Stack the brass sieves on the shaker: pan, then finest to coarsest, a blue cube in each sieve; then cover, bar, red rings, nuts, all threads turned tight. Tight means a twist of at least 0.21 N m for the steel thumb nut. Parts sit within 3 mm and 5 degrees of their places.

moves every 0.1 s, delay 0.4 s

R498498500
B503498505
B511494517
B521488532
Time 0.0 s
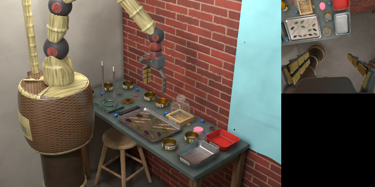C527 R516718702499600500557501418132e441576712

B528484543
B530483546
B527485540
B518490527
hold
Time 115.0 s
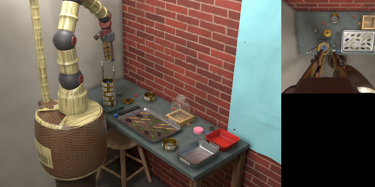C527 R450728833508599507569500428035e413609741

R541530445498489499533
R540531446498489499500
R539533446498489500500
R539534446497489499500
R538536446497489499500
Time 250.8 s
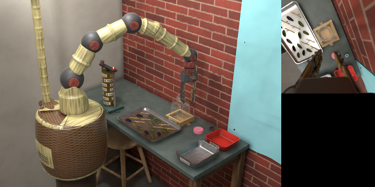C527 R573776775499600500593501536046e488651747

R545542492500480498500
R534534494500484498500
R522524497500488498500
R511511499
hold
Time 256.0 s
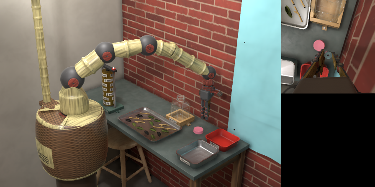C527 R591793769501600500554499584027e501670746

R437467515499483502500
R438467519500482502500
R439468522500482501500
R439468525500483501500
R440469527500483501500
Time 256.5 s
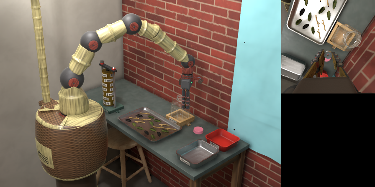C527 R559776774501600500527500596027e479643747

R441469530500483502500
R442469532500483502500
R442470533500483501500
R443470533500483501500
R443470533500483501500
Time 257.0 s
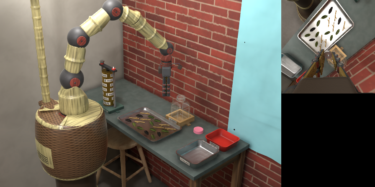C527 R530761786501600500497500600027e456626748

R443470533500483502500
R443470533501483502500
R444470533501482501500
R444469533501482501500
R443470533500483501500
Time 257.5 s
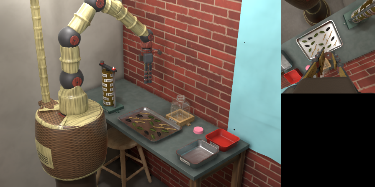C527 R504749801501600500471501596027e439618747

R443470533500483502500
R444472533500483502500
R449480530501485502500
R456490526501487501500
R470503517501491501500
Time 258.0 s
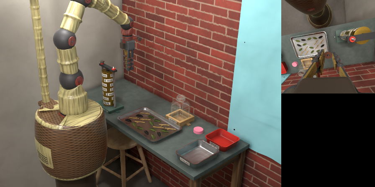C527 R472733819501600500442501581027e420611743

R484513510500495501500
R495514503500498501500
R500507501
R500499499
hold
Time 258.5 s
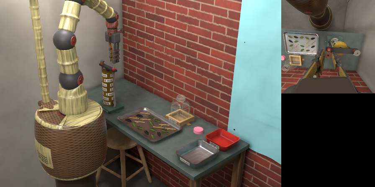C527 R453731829500600500427500569027e416611745

hold
hold
hold
R502499499
R502500498
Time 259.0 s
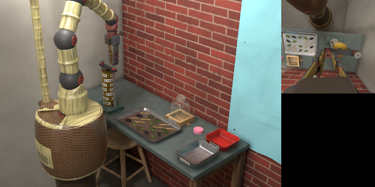C527 R453733830500600500427500568027e416611746

hold
hold
hold
R500499498
R500501498
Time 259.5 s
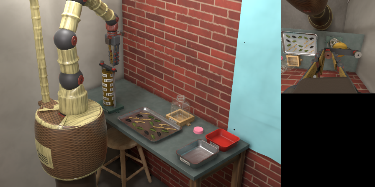C527 R453734830500600500427500568027e417611747

R500503497
R500504498
R500505498
R500505498
R500504498
R500503499
